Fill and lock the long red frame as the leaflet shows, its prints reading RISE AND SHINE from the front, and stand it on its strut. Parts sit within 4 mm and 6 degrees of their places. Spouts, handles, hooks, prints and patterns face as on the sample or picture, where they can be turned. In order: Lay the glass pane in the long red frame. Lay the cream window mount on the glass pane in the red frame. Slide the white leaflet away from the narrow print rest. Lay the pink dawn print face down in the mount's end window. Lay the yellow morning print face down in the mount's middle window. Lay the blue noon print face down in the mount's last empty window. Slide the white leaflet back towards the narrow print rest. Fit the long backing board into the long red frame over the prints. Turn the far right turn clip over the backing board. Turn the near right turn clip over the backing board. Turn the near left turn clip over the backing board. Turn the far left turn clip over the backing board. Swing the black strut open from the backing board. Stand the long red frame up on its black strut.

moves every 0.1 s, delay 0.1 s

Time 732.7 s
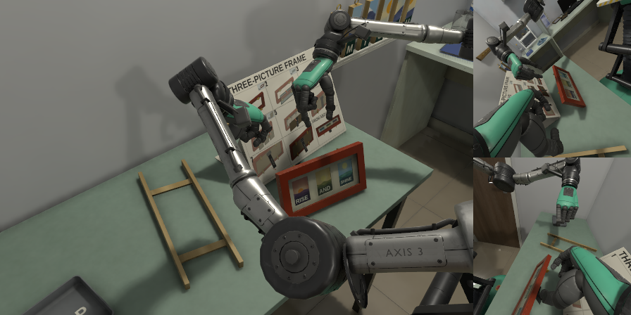C540 R550630443522589461412501452029t515517624i515577626m506544574r490540566l478539559e641589462 L507626408500600500423500436022t516479606i517428608m507457574r490460566l478461559e523600325

hold
hold
hold
hold
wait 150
done
